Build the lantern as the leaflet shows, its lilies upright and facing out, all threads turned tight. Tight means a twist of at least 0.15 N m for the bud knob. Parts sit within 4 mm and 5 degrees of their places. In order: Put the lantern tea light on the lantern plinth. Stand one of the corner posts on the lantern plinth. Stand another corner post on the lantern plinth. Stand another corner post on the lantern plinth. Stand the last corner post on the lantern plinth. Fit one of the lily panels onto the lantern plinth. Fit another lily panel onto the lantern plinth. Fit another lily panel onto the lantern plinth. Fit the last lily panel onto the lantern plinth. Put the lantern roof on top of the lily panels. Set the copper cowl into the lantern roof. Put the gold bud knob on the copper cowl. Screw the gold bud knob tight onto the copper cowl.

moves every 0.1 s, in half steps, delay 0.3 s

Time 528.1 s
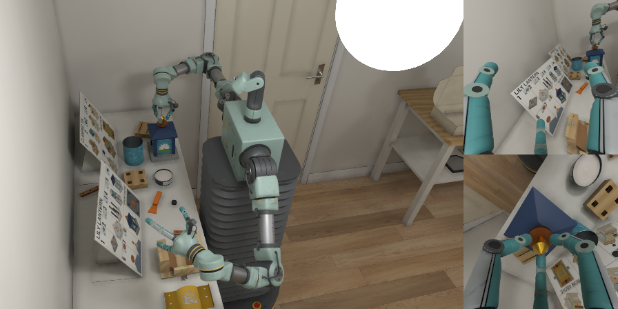C539 R446808686499600498410498457034t500474646i522513646m479513646e500751733 L474773486430507571568478570142t500582647i571459647m429459647e568809469

R501498501500354500500
R501498501500354500500
R501498501500354500500
R501498501500354500500
R501498499500352500500
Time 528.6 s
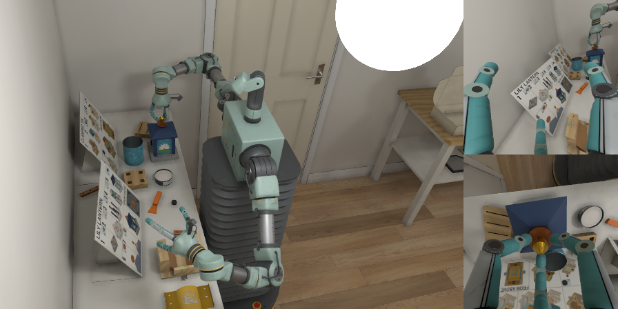C539 R446808686501600497474498403034t500474646i522513646m479513646e500752732 L474773486430507571568478570142t500582647i571459647m429459647e568809469

R501498499500352500500
R501498499500352500500
R501498499500352500500
R503498500500352500500
R503498500500354500500
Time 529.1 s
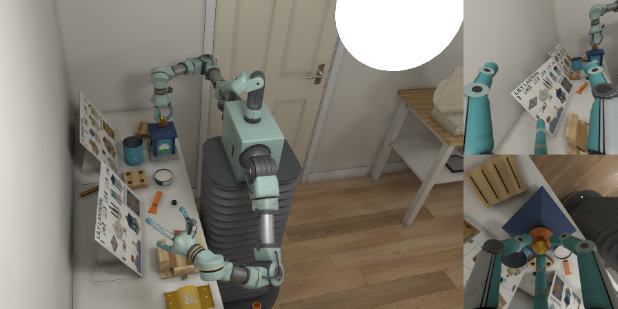C539 R446808686503600499565497424034t500474646i522513646m479513646e498754732 L474773486430507571568478570142t500582647i571459647m429459647e568809469

R503498500500354500500
R503498497500354500500
R501498499500352500500
R503498500500352500500
R503498500500352500500
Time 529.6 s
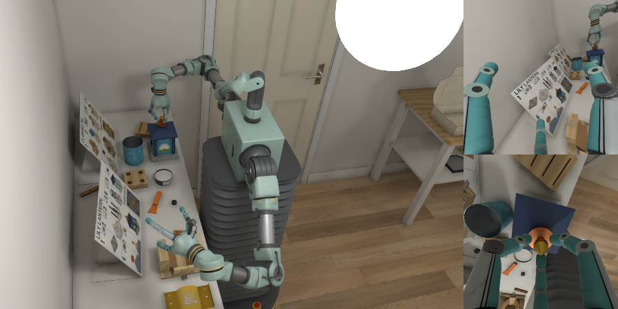C539 R446808686503600501599497512034t500474646i522513646m479513646e497755731 L474773486430507571568478570142t500582647i571459647m429459647e568809469

R504498499500354500500
R504498499500354500500
R504498502500354500500
R504498502500352500500
R504498502500352500500
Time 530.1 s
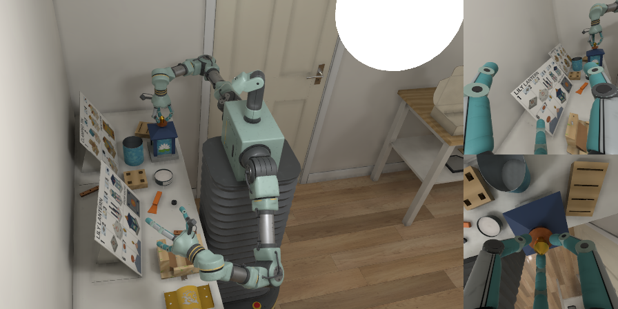C539 R445808685500600503545497589034t500474646i522513646m479513646e497754732 L474773486430507571568478570142t500582647i571459647m429459647e568809469

R504496502500352500500
R504496502500354500500
R503496500500354500500
R503498500500354500500
R501498501500360500500
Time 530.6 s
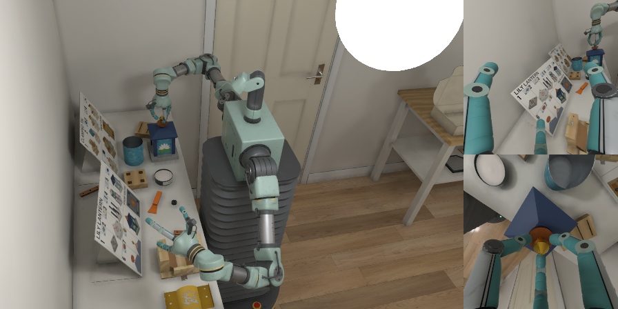C539 R446808685498600502451498587034t500474646i522513646m479513646e499753732 L474773486430507571568478570142t500582647i571459647m429459647e568809469

R503498503500396500500
hold
R503498500
R503498500500490500500
hold
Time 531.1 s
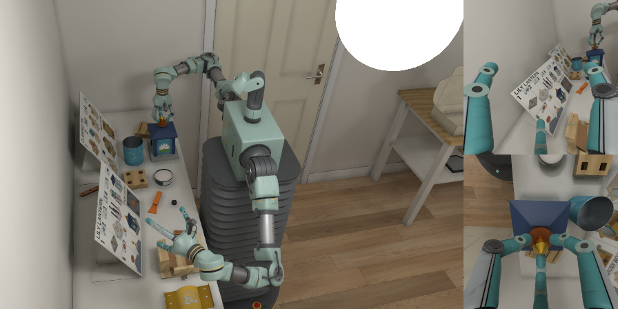C539 R446808685498600499401498513034t500474646i522513646m479513646e500751733 L474773486430507571568478570142t500582647i571459647m429459647e568809469

hold
hold
hold
Rt500504500i497498500m503498500
Rm504497500
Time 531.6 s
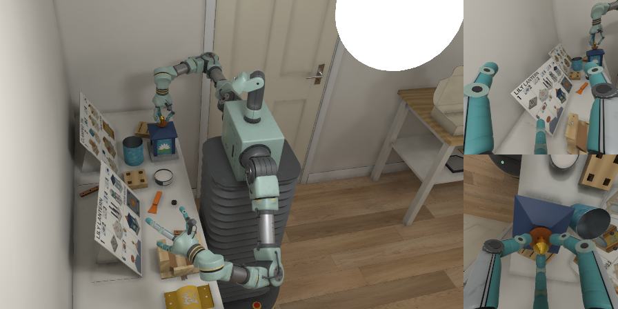C539 R446808685498600499400498501034t500474646i522513646m479513646e500751733 L474773486430507571568478570142t500582647i571459647m429459647e568809469

Rt500504500i497498500
Rt500504500i497498500m504497500
Rt500504500i497498500m504498500
Rt500504500i497498500m500501500
Rt500501500i499500500m502499499
Rt500505498i493496497m508495496
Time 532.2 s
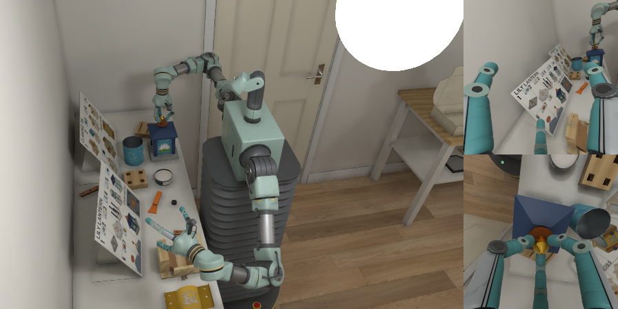C539 R446808685498600499400498501024t500480646i518510646m483510647e500751733 L474773486430507571568478570142t500582647i571459647m429459647e568809469

Rt500508496i489493494m514492493
Rm512492494
R503496500500508500500m511493494
R503498500500544500500
R503498500500586500500i490495495m511494495
R501498499500620500500
R501498499500636500500
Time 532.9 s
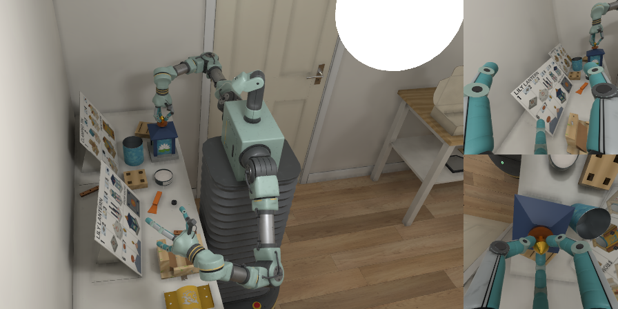C539 R446808685498600499400498504021t500482646i516509646m484509646e500751733 L474773486430507571568478570142t500582647i571459647m429459647e568809469

R501498499500644500500
R501498499501646501500
R501498499501646501500
R501498499500646500500t500509496i487494494m512492494
R501498499499646501500t500510495i486493493m513491493
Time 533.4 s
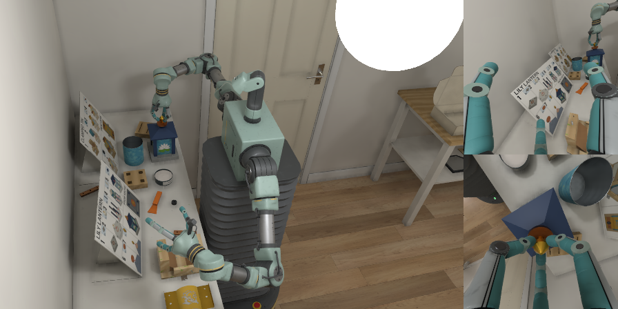C539 R446808685498600501433498574021t500482646i517509646m484509646e499752732 L474773486430507571568478570142t500582647i571459647m429459647e568809469

R501498501499648501500t500512495i484493492m515490492
R501498501501648501500
R501498501500648500500
R501498501500648500500
R501498501500646500500
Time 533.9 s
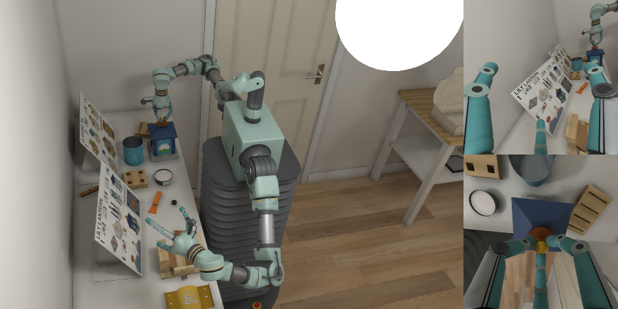C539 R446808685499600502523498597020t500482646i516509646m485509646e498754732 L474773486430507571568478570142t500582647i571459647m429459647e568809469

R501498501500646500500
R501498501500646500500
R503500503500648500500t500509495i487493493m513492493
R503498503501648501500t500508496i488494494m511493494
R503498503501648501500t500507497i489495495m510493495
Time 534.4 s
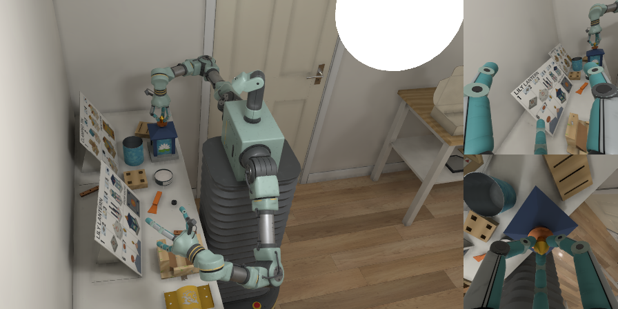C539 R445808685502600502594498535020t500483646i516509646m484509646e497755731 L474773486430507571568478570142t500582647i571459647m429459647e568809469

R504498502500646500500t500509496i487494494m512492494
R504500502500646500500t500507497i489495495m510493495
R504498502500646500500
R504498502500648500500
R504498502500648500500
